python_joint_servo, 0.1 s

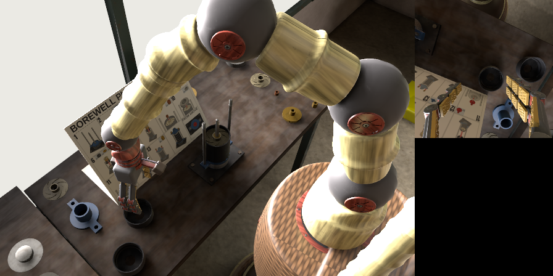R joints -18 15 39 95 -1 31 2, 517 159 125, -1 -1 -100, -30 95 -1, 102. Torso joints 256. Base. Camera 82 470 1060, 33 -49 -81, -84 -55 -1
arm.servo_j([-0.319, 0.267, 0.678, 1.666, -0.014, 0.536, 0.027])
arm.gripper.move(0.102)
torso.move(0.256)
base.move(0.000, 0.000, 0.000)

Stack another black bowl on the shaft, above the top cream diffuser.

arm.servo_j([-0.348, 0.340, 0.696, 1.615, -0.012, 0.488, 0.004])
